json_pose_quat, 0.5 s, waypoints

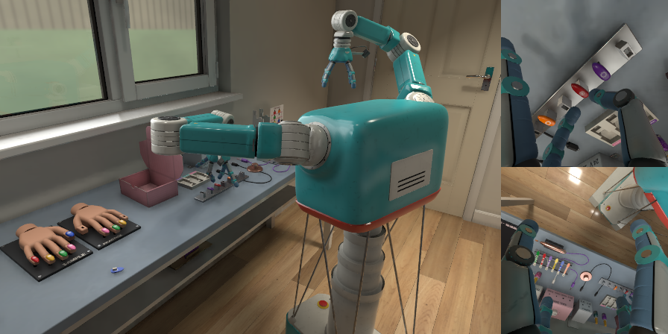R 329 -186 372, 0 0 -100, 0 100 0, 126, tips 0 -73 123, 72 0 123, 0 72 123, -72 0 123. L 449 278 56, 13 5 -99, -33 94 0, 19, tips 0 16 123, 92 0 112, 0 -16 123, -96 0 109. Base. Camera -557 834 560, 76 -53 -37, -57 -82 0
{"right": {"position": [0.329, -0.186, 0.372], "rotation": [0.002, 0.001, 1.000, 0.001], "gripper": 0.126, "thumb": [0.000, -0.073, 0.123], "index": [0.072, 0.000, 0.123], "middle": [0.000, 0.072, 0.123], "ring": [-0.072, 0.000, 0.123]}, "left": {"position": [0.449, 0.278, 0.056], "rotation": [0.068, -0.165, 0.984, 0.014], "gripper": 0.019, "thumb": [0.000, 0.016, 0.123], "index": [0.092, 0.000, 0.112], "middle": [0.000, -0.016, 0.123], "ring": [-0.096, 0.000, 0.109]}, "base": [0.000, 0.000, 0.000]}

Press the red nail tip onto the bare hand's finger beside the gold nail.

{"left": {"position": [0.450, 0.279, 0.033], "index": [0.096, 0.000, 0.109]}}
